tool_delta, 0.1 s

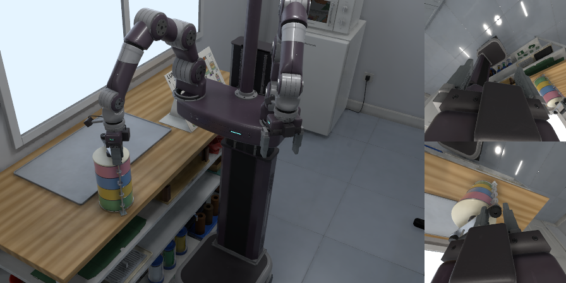R -285 912 1222, 1 100 -1, 1 -1 -100, 34. L 240 787 1118, 0 100 0, -97 0 -24, 94. Base. Camera 1174, 2 56 83, 100 -4 0

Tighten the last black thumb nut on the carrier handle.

R500500500501500444500 L500500500
